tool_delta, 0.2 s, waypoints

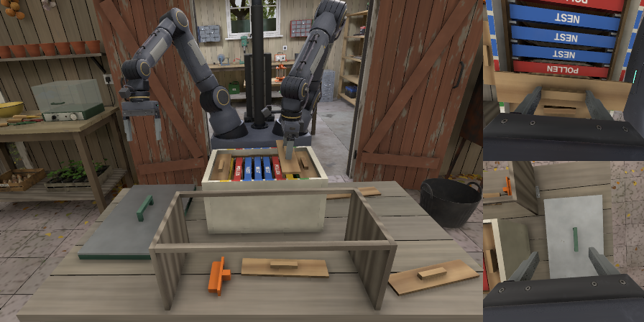R -355 297 858, -1 97 -26, -100 0 4, 92. L 146 379 871, -6 100 6, 4 -6 100, 79. Base. Camera 639, -2 43 90, 100 5 0

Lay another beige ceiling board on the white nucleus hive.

R500499500 L498497524500500500490 B501500500
